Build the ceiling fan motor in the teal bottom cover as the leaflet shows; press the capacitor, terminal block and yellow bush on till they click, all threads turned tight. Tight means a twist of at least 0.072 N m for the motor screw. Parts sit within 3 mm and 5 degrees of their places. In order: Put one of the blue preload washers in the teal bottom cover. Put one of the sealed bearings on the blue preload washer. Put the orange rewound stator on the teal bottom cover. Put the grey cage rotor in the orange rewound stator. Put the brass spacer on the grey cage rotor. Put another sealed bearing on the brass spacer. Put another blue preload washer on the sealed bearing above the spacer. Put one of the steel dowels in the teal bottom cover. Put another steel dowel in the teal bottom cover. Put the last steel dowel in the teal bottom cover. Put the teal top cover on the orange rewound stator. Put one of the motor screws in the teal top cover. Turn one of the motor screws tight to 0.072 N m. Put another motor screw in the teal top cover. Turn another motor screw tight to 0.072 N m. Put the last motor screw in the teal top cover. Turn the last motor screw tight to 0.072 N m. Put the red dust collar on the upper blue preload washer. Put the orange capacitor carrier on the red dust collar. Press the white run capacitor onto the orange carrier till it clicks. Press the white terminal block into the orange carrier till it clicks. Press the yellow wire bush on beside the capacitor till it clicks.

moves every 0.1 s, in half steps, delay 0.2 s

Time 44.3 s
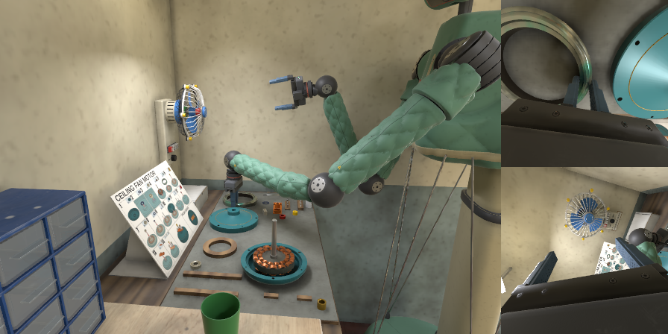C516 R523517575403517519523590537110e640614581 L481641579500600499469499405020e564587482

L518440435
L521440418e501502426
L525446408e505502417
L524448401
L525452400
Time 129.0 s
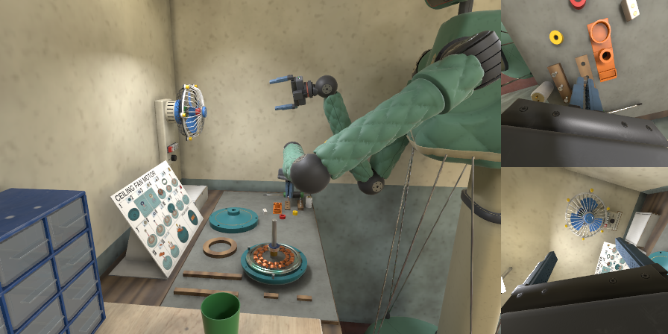C516 R523517575403516519523590537110e641614581 L544633576494600492420500560006e545565456

L498490390497514500500e501468398
L498490392499514499500e507468398
L500490391499514499500e514466394
L501490390500516500500
L501490390500516500500
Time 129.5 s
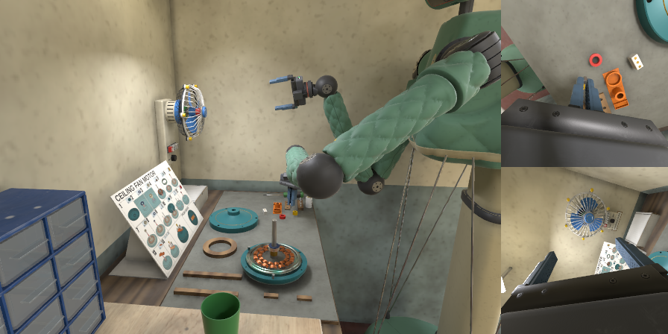C516 R523517575403517519523590537110e640614581 L543631548493600493428500570006e547558428

L500490391500514500500
L497488391499514501500
L497490391499514501500
L500490391499514499500
L500490391499514499500
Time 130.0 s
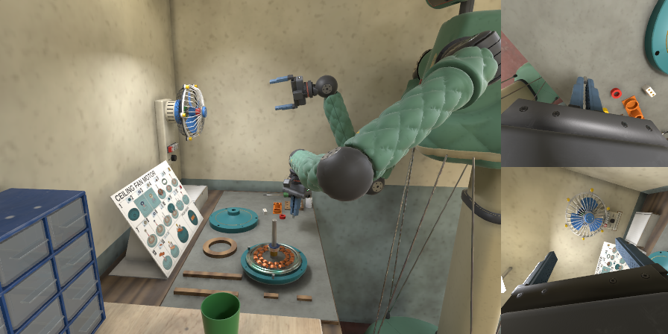C516 R523517575403516519523590537110e641614581 L543629523492599494438500578006e553549406

L500490391500514500500
L500490391500514500500e548440411
L501490393500514500500
L500490394499514501500
L500496402499514501500
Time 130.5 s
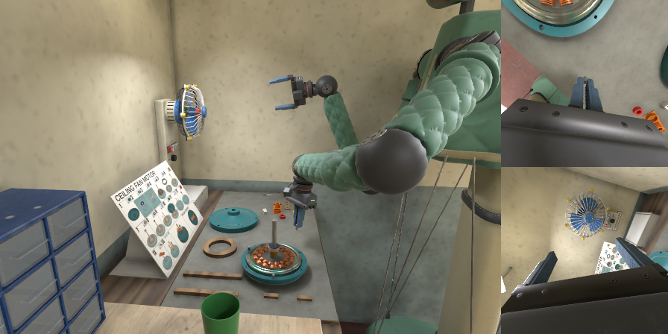C516 R523517575403516519523590537110e641614581 L542627491491600495449500586006e567533377

L500502417500512500500
L501506432499508499500
L501508449499506499500
L502508473
L502508487
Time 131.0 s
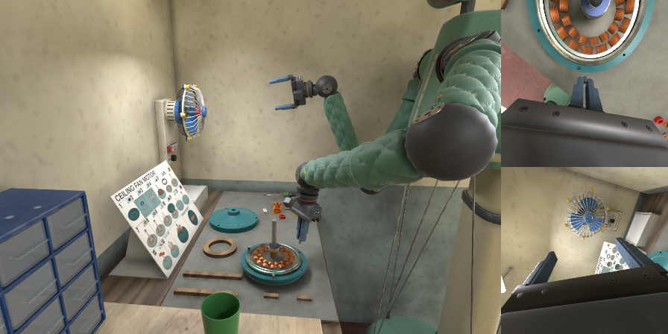C516 R523517575403516519523590537110e641614582 L541628471491600496457500590006e578523363

hold
hold
L503496500
hold
hold
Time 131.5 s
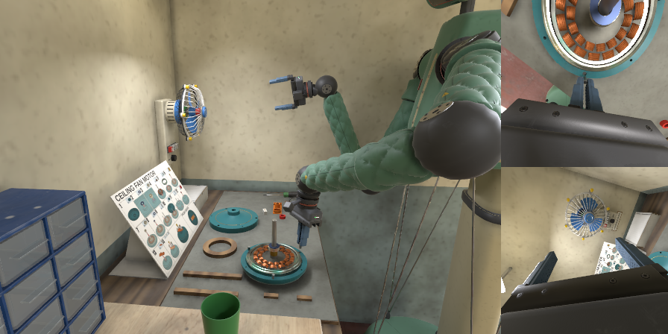C516 R523517575403517519523590537110e641614582 L541630469491600495458500591006e579523363

hold
L503496503
hold
L503496503
hold
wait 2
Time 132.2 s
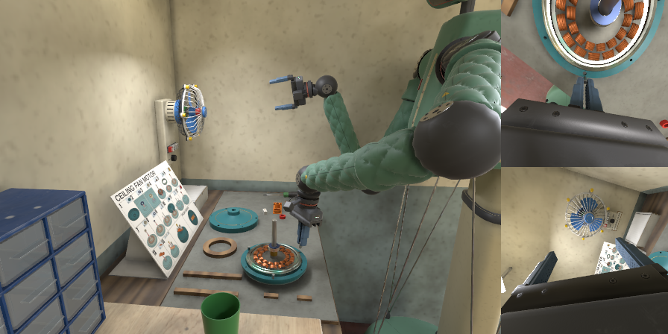C516 R523517575403517519523590537110e641614582 L541630469491600495458500591006e579523363

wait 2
L501498501
L500500500
L499502499
L500504497
L500508497497502500500
L500514500
L501518501
L501518501
